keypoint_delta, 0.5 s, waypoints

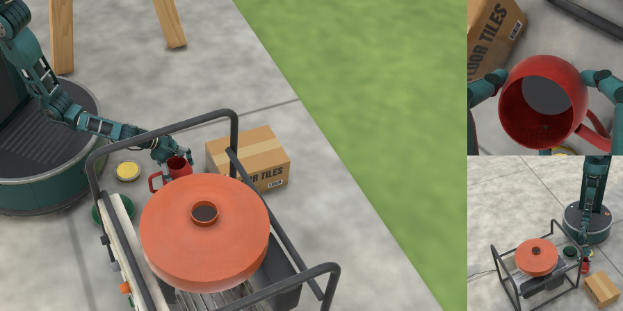R -181 1585 1298, 34 94 -6, -86 28 -42, 102, tips 0 -59 153, 49 28 152, -54 31 152. Camera 1736, 1 76 65, 100 -1 0

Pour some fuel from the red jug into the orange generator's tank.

R500465500488504494513496506t500536494i454474484m547473488
